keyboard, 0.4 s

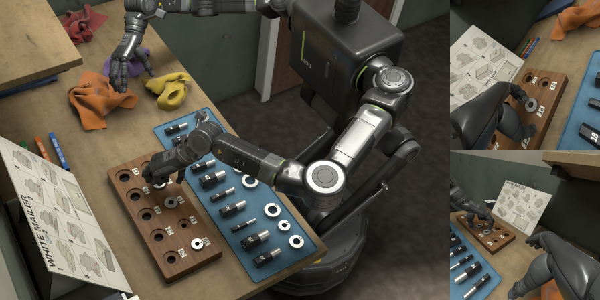R -224 1059 1159, 26 89 -38, -63 -15 -76, 96, tips 15 -12 123, 21 106 124, 4 106 125, -13 107 122, -28 104 102. L -125 1161 878, -2 100 0, 100 2 -3, 52, tips 15 -13 124, 24 -80 125, 6 -81 125, -10 -41 60, -22 -40 54. Base. Camera 1227, 2 76 65, 100 -3 0

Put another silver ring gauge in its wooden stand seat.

L> d95 r6 s33 e1 x2 thumb 0 -1 0 index 0 1 0 ring 0 1 6 little 1 0 5
